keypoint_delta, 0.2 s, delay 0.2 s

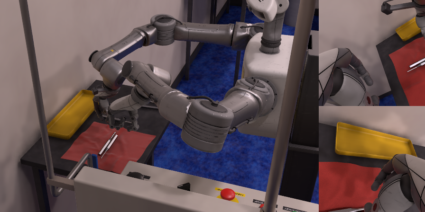R -202 981 1433, 13 97 -22, -58 25 77, 14, tips 16 30 123, 17 73 124, 7 47 80, -11 43 71. L -111 853 1195, 0 100 0, 98 0 -19, 10, tips 17 -32 122, 18 -70 124, 7 -47 80, -11 -43 71. Base. Camera 1067, 0 54 84, 100 -1 0

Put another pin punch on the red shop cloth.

R509498547468510516497502521t500500500i500500500m500500500r500500500 L500500500t500500500i500500500m500500499r500500499
